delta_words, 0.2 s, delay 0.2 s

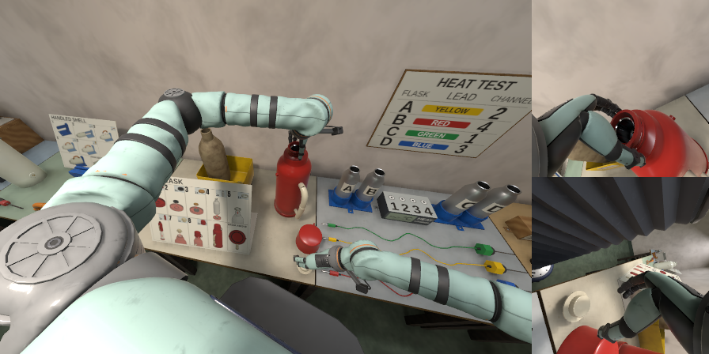R 134 624 185, -5 91 42, -99 0 -11, 60, tips 13 3 104, 17 75 105, 3 75 105. L 97 385 465, 0 100 0, 18 0 -98, 70, tips 13 2 104, 18 -81 105, 4 -81 105. Base. Head 27 47. Camera 742, -1 75 66, 100 1 0

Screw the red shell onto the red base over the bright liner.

R right 0 tipaway 0 open 1t500500500i500500500m500500500 L right 0 tipaway 0 close 14t500492500i500508500m500507500 B500500500
